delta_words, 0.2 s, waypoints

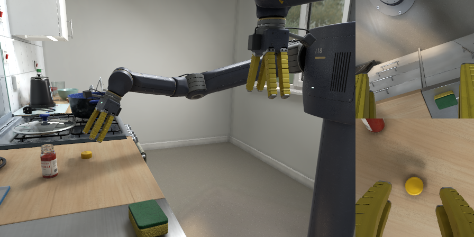R -317 278 919, -44 85 -29, -55 1 84, 65. L 221 83 646, 0 100 0, 9 0 -100, 110. Camera 1255, 0 22 98, 100 -1 0

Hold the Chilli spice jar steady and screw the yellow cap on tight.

R left 11 down 19 near 7 tipaway 0 close 5 L right 0
